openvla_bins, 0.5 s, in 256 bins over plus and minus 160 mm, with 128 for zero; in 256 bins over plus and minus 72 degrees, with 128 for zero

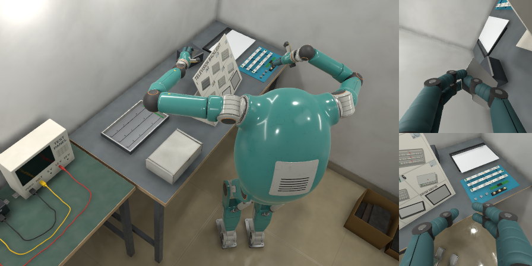R 403 -369 1892, -42 3 91, 84 -36 40, 23, tips 0 -21 145, 12 20 146, -12 20 146. L -49 -441 1929, 23 -61 76, 12 79 59, 0, tips 0 5 144, 12 -5 146, -12 -5 146. Base. Camera 1386, 9 -64 -76

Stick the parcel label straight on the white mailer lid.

128 128 128 128 128 128 49 128 128 128 128 128 128 128 128 128 128 128 128 128 128 128 0 128 128 128 128 128 128 128 128 128 115 133 132
